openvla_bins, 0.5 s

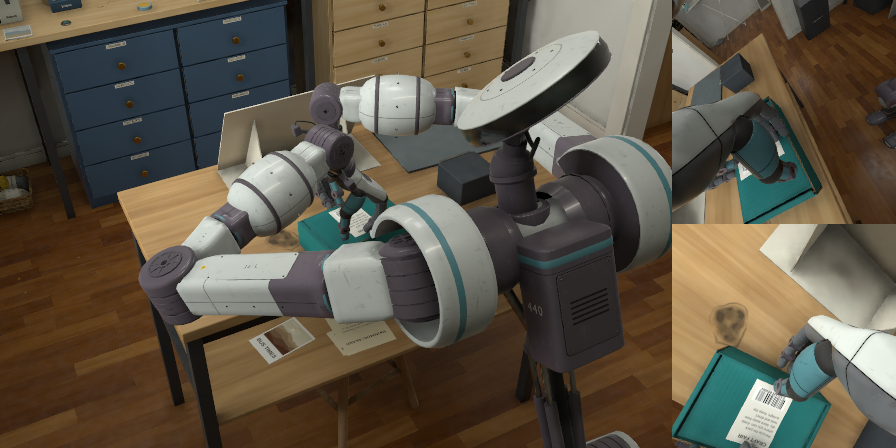R -3 -55 1959, 35 94 -1, -36 15 92, 22, tips 20 34 154, 30 76 155, 6 76 154. L 54 15 1825, -18 84 52, -84 15 -52, 52, tips 22 -21 153, 30 -94 154, 6 -93 154. Base. Camera 2101, -2 -78 -62

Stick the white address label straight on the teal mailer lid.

128 128 128 128 128 128 13 129 133 127 128 128 128 128 128 128 126 126 131 128 128 128 114 128 128 128 128 128 128 127 128 128 128 128 128
